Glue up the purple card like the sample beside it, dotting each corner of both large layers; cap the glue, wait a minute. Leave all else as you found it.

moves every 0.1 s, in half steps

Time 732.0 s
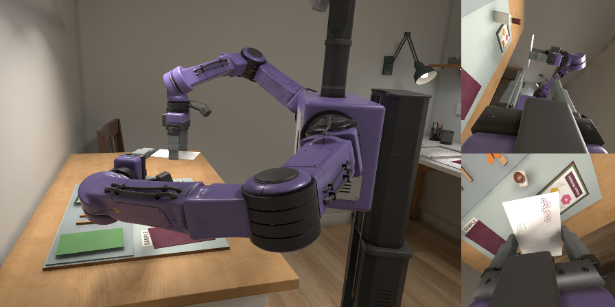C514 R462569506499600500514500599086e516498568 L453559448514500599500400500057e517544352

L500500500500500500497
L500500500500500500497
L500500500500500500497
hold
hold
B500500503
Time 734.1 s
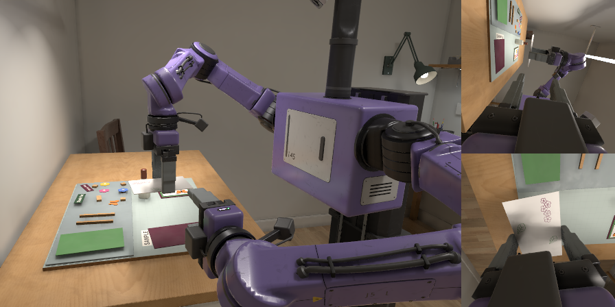C514 R463569439500600500460500592086e475498520 L486559385459500591500400500052e592544338

L496498504
R498500504
hold
hold
hold
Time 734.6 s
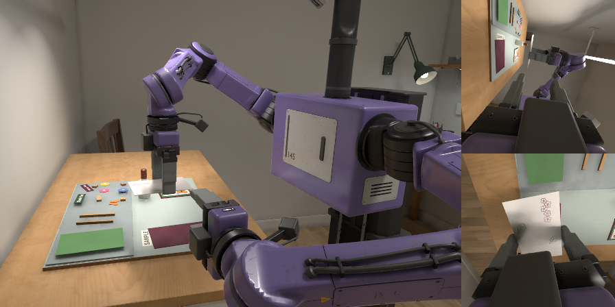C514 R463569437500600499458500591086e475498519 L487559384458500591500400500052e593544338

R498500500
R487502507500502500500
R469504517500504500500
R440508533500508500500
R414512547500512500500e486522531
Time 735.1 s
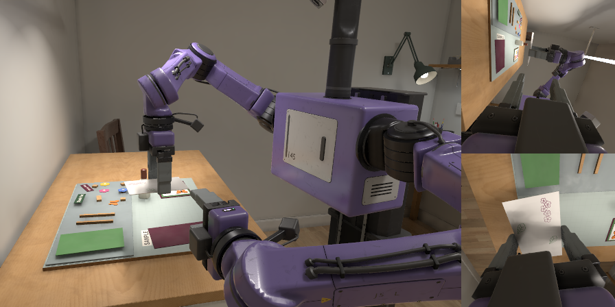C514 R460570439500600499459500591086e474499521 L487559384458500591500400500052e593544338

R392516559500514500500e483530535
R385518563500516500500e483534534
R381518564500516500500e484532525
R383518564500516500500e485532517
R383522562500516500500e485534511
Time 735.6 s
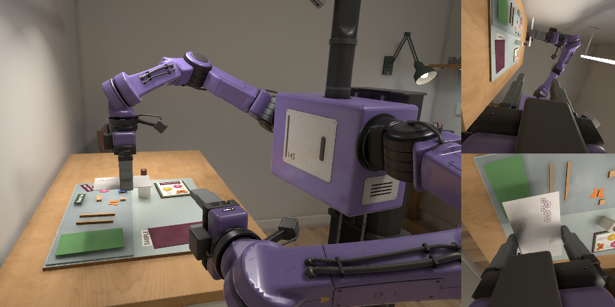C514 R435573452500600499470501595086e471506528 L487559384458500591500400500052e593544338

R388532559500516500500e484538503
R406560550500512500500e482544497
R431588538500510500500e481548493
R462610521e481554493
R483614509e483552491
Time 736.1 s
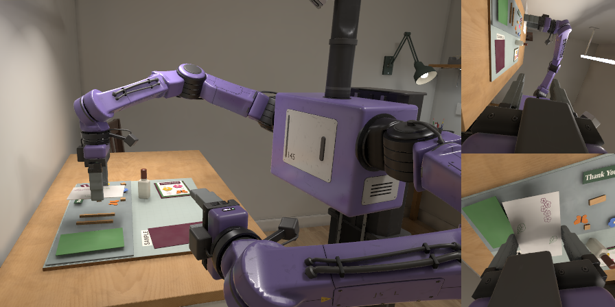C514 R417587462501600499479501598086e467515527 L487559384458500591500400500052e593544338

R496594500500500502500e487542493
R500568498e492530495
R502544498
R502530500
R502518500
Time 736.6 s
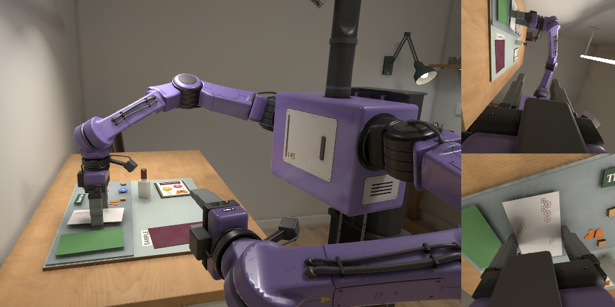C514 R416602462501600499479501598086e465522526 L487559384458500591500400500052e593543338

hold
hold
R500504500500500500508
hold
R500502500
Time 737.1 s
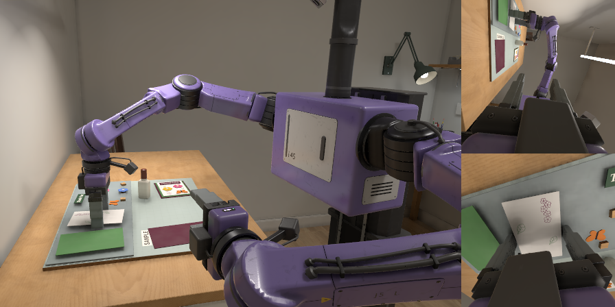C514 R416603462501600499479501598094e465522526 L487559384458500591500400500052e593543338

hold
R502496500
R500484500
R500466500
R498434500
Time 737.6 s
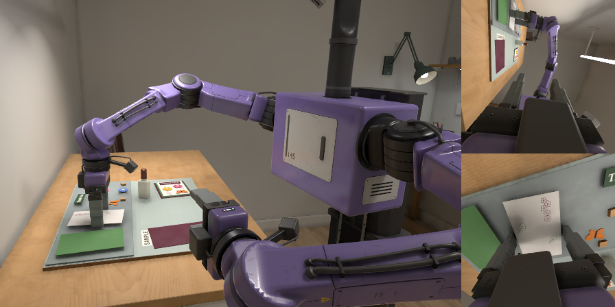C514 R416601462501600499479501598094e465521526 L487559384458500591500400500052e593543338

R500406502
R505386508500504500500e515452517
R512382521500508500500e519452531
R524400546500516500500
R534424576500524500497
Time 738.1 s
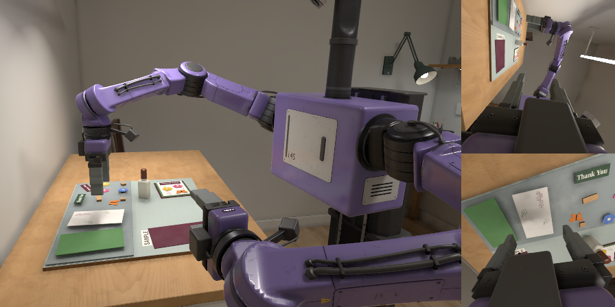C514 R418579465500600499483501598094e469512531 L487559384458500591500400500052e593544338

R546458601502530500500
R553480614502536498497e543484615
R556496620502538498500e548500619
R556502620502538498497e552514618
R554502616502538498500e555526614
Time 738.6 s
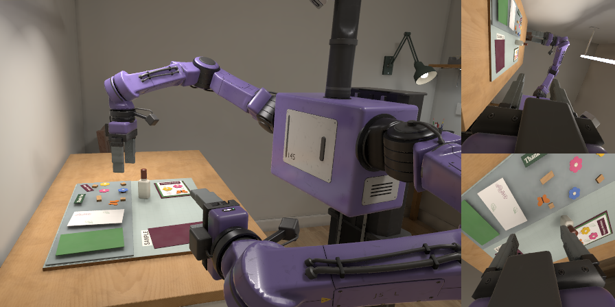C514 R428573488499600499507501600085e478508555 L487559384458500591500400500052e593544338

R551504606502534498497e556532602
R541502583500528498500
R529504558502520500497
R517502533
R507502513502504500497
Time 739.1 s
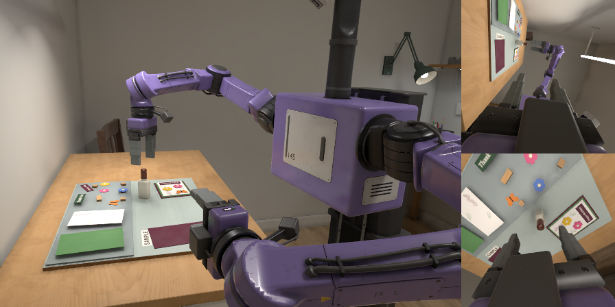C514 R436574504499600500526501597079e487514571 L487559384458500591500400500052e593544338

R502500504
R500500500500500498497
hold
R500502500500500500497
R500502500500500500500
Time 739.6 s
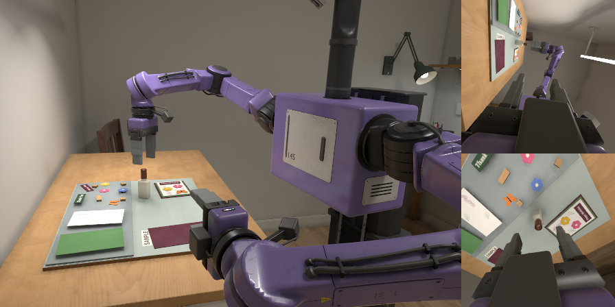C514 R436574505500600500526500597070e487514571 L487559384458500591500400500052e593544338

R500500500500500500497
hold
R500500500500500500497
hold
R502500500500500500497
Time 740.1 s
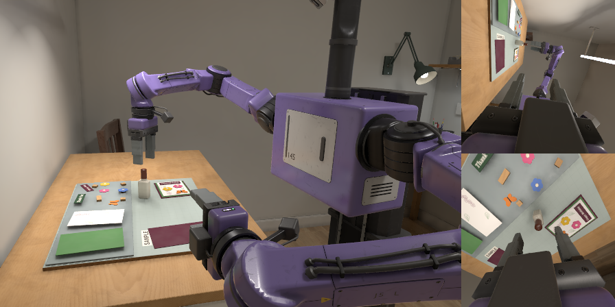C514 R436574505500600500526500597064e487514571 L487559384458500591500400500052e593544338

R502500500500500500474
R500508502500496500500
R498520502500492500500
R496538504500488500500
R494552504500486500500
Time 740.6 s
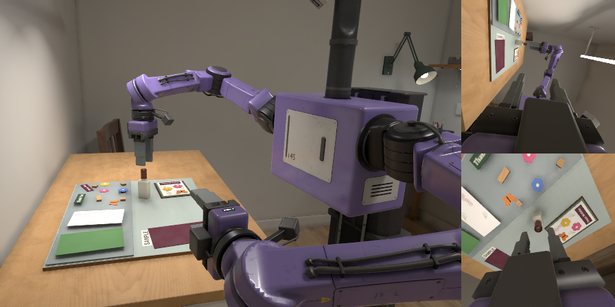C514 R436576505500600500524500597038e487515571 L487559384458500591500400500052e593544338

R496556502
R498550502500494500500
R500534500
hold
hold
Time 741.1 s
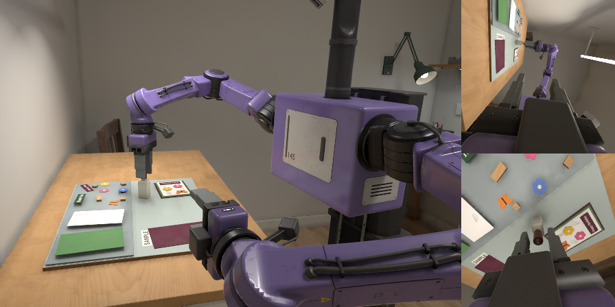C514 R435586505500600500518500598038e486517571 L487559384458500591500400500052e593544338

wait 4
R498498500
hold
hold
hold
R500500500500500500470
hold
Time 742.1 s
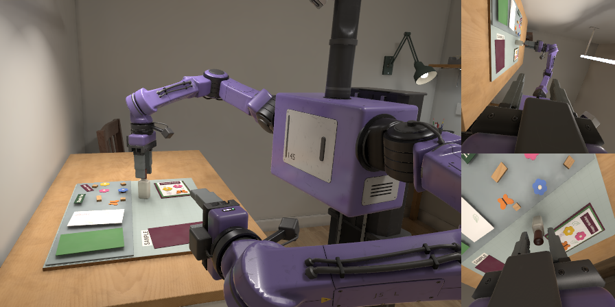C514 R435586505500600500518500598038e486517571 L487559384458500591500400500052e593544338

hold
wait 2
R500488500
R500472500
R504442494496498500500e506492504
R507416483492498499500e511488507
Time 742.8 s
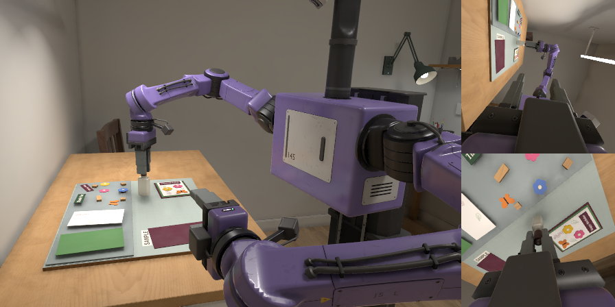C514 R435582505500600500518500598017e486516571 L487559384458500591500400500052e593544338

R518414454476492496500
R528432424457488493500
R540458394441482493500
R545474380431480492500
R548484374427478490500
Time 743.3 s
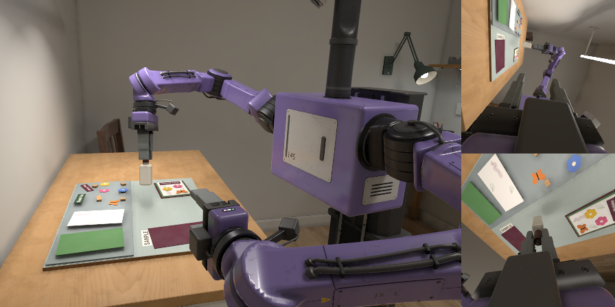C514 R441568489505595470510529595017e488518573 L487559384458500591500400500052e593544338

R550486372425478490500 L500500500500500500492
R550484372423478490500 L497500508
R552484371423478492500 L491500519
R550482374423478492500 L483500537
R550482378423478492500e468536474 L474500552
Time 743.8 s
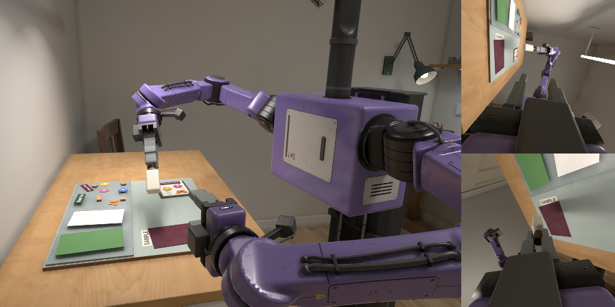C514 R452565462520566428499574567017e486523573 L486559387458500591500400500044e592544338

R551480380423478490500e459546465 L469500563
R551480382425478490500 L467500567
R549480386427480490500 L467500569
R548482394431480492500 L469500567
R539484413441484493500 L473500558
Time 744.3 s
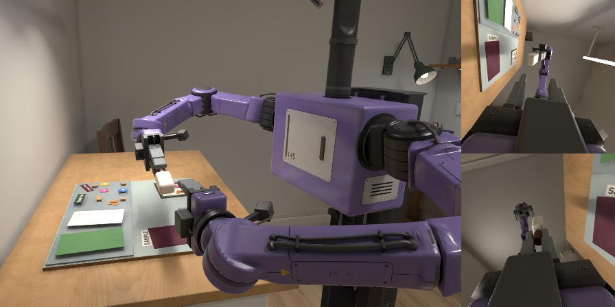C514 R462561438537520409498598521017e476533563 L479559400458500591500400500044e584545338

R527488438455490494500 L478500548
R515492463474494496500 L486500531
R509498483488498497500 L493500517
hold
hold
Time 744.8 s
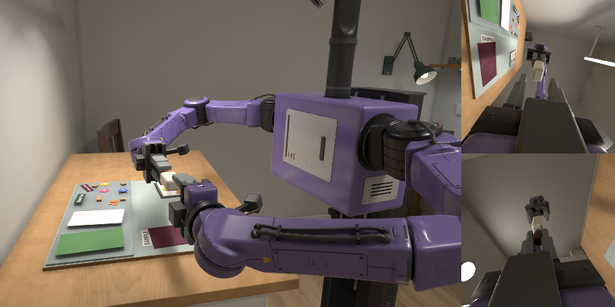C514 R466559429542500409500600500017e472541556 L476559407458500591500400500044e580546339

hold
hold
hold
L495500514
L488500529
L482500546
